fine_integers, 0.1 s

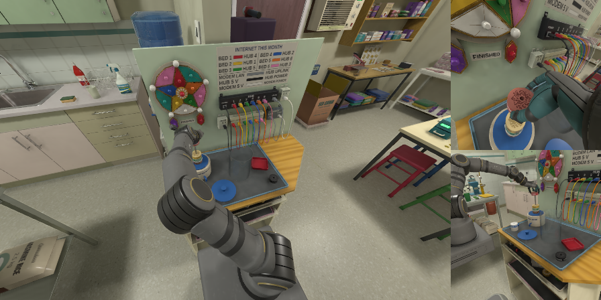R 628 104 265, 46 27 -85, 51 -86 0, 32, tips 13 9 104, 13 69 105, 6 37 54. Base. Head -18 44. Camera 18 134 765, 68 -22 -69, -31 -95 0
62830,10441,26522,-27842,-7591,-7999,3186,1267,861,10440,1257,6904,10543,562,3710,5393,0,0,0,-3146,7679

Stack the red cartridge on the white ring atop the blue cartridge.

62082,10539,29992,-27879,-7526,-7999,1704,1310,1925,10356,1355,5706,10445,562,3807,5233,-1,6,1,-3127,7682
